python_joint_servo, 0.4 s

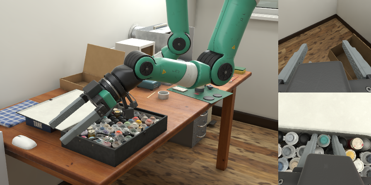R joints 34 -16 76 -28 -33 48, 175 -395 52, 25 -48 -84, -88 -47 0, 33. L joints 0 12 95 0 -49 0, 535 199 317, 84 0 -54, 0 -100 0, 80. Torso joints 527. Base. Camera 737 940 686, -45 -82 -34, -88 47 2
right.servo_j([0.600, -0.273, 1.319, -0.487, -0.579, 0.832])
right.gripper.move(0.033)
left.servo_j([0.000, 0.208, 1.652, 0.000, -0.860, 0.000])
left.gripper.move(0.080)
torso.move(0.527)
base.move(0.000, 0.000, 0.000)

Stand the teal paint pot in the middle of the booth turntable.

right.servo_j([0.603, -0.261, 1.280, -0.501, -0.556, 0.850])
right.gripper.move(0.034)
